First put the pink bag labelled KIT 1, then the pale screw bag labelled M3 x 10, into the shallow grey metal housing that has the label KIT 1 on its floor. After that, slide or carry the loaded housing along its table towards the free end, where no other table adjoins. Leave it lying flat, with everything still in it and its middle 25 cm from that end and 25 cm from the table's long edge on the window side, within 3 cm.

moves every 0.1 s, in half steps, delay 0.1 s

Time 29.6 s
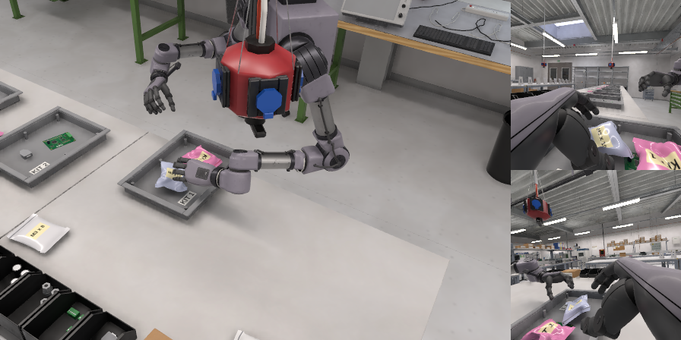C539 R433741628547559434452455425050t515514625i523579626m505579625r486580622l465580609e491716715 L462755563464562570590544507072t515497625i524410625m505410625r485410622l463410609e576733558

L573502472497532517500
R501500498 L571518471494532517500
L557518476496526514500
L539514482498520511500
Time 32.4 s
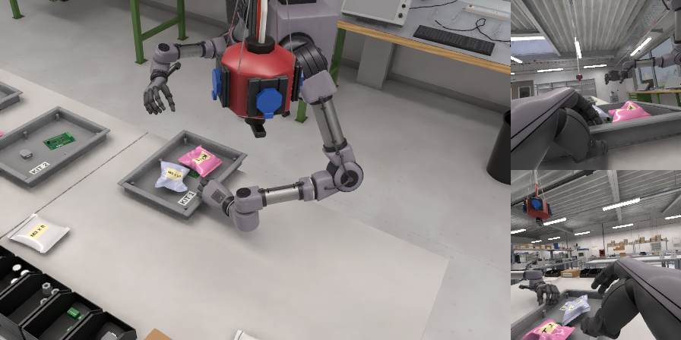C539 R433741627547559434452455425050t515514625i523579626m505579625r486580622l465580609e491716715 L480773556477563574576559473024t515475625i522435626m505436626r488437622l468433609e580728529

Lt500494500m500506500r501506499
Lt500494500m500506500r501506499
Lt500494500m500501500r500505500
Lt500494500m500500499r500500499
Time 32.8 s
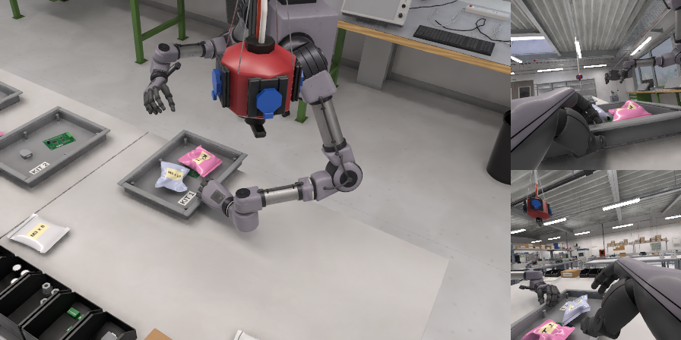C539 R433741627547559434452455425050t515514625i523579626m505579625r486580622l465580609e491716715 L479774556477563574576559473013t515467625i522434626m505443626r489445622l468432609e580728529

Lt500495500m500499499r500499499
Lt500495499
Li500502499m500502499
Lt501492497i499506498m500504498r500501499l500501500
Lt502485494i499510497m500507497r500503499
Lt503480492i499512497m500507497l500502500 B498503500
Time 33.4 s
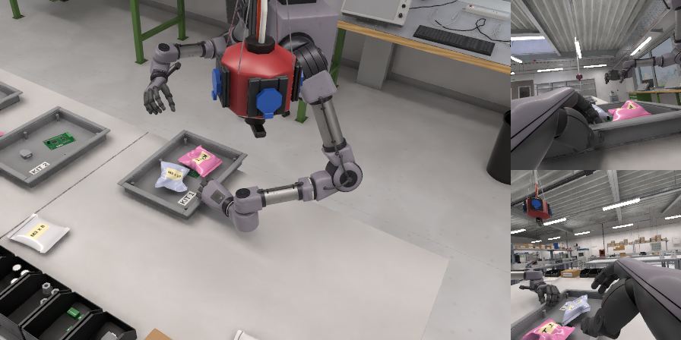C539 R433741627547559434452455425050t515514625i523579626m505579625r486580622l465580609e491716715 L479774557477563574576559473006t515460624i522436625m505442626r488444621l468432609e580728529

Lt503482492m500507497l500502500 B495508500
L504498498i499510497r500503499l500502500 B491514500
Ll500502500 B487520500
Ll500502500 B484526501
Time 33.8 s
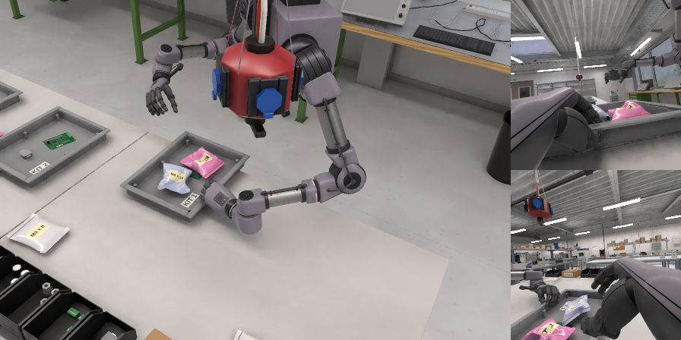C539 R436741625547559434452455425050t515514625i523579626m505579625r486580622l465580609e494716712 L483774554477563574576559473002t515458623i522438625m505443625r489445621l468434609e582728527

Lr500503499l500502500 B480532501
B477537501
B474542501
Ll499502500 B471546501
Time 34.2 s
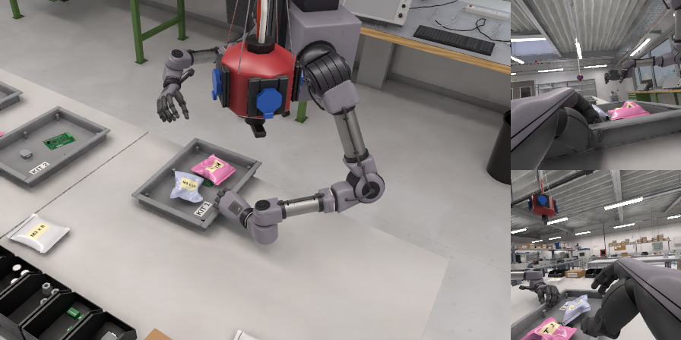C539 R449741614548559434452455425050t515514625i523579626m505579625r486580622l465580609e505716703 L496774543477563574576559473002t515458623i522438625m505444625r489446621l468435609e594728518

B468550501
B466554501
Lt503484494l499502500 B464557501
Ll499502500 B463559501
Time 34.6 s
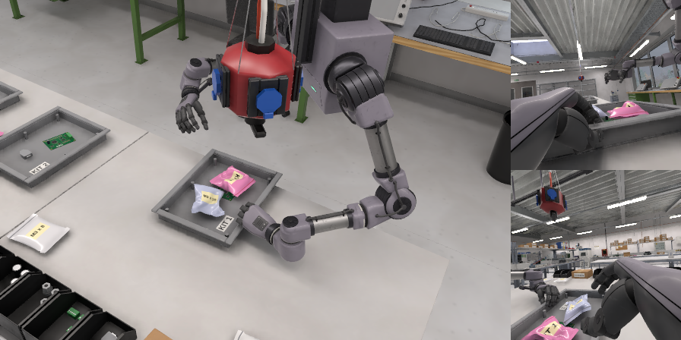C539 R468741598548559435452455425050t515514625i523579626m505579625r486580622l465580609e523716687 L516774527476563574576559474002t515458623i522438625m505444625r489446621l468436609e613728503

Ll499502500 B462560501
Ll499502500 B460563501
Ll499501500 B459564501
Ll498501500 B459565502
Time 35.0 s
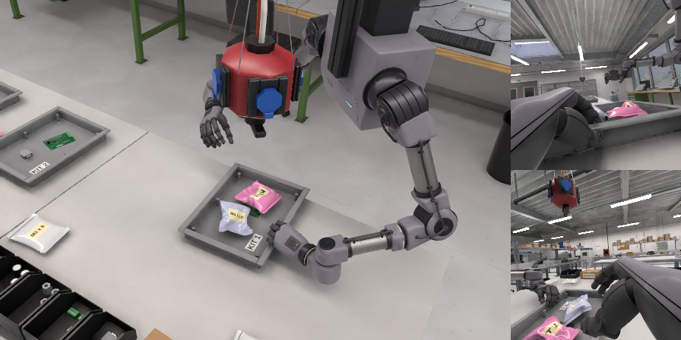C539 R492741578548559435452455425050t515514625i523579626m505579625r486580622l465580609e546716669 L539774508476563574576560474002t515458623i522438625m505444625r489446621l469438609e637728484

Ll498501500 B459565502
Ll498501500 B460564501
Ll498501500 B461562501
Ll498501500 B463559501
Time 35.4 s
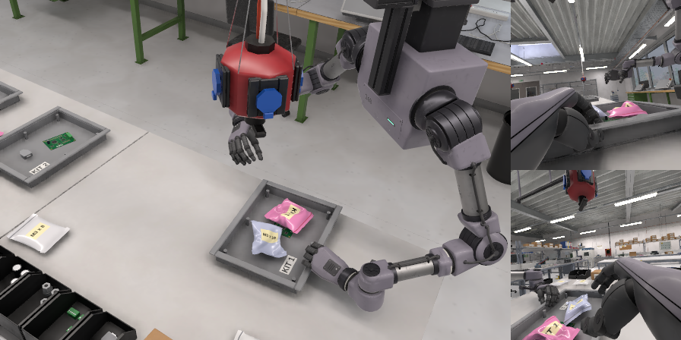C539 R517741558548559435453455424050t515514625i523579626m505579625r486580622l465580609e571716648 L565774488476563574576559474002t515458623i522438625m505444625r489447621l469438609e662728464

Ll498501500 B464556501
Lm500505498l497501500 B466554501
Ll497502500 B468550501
Ll497502500 B471546501
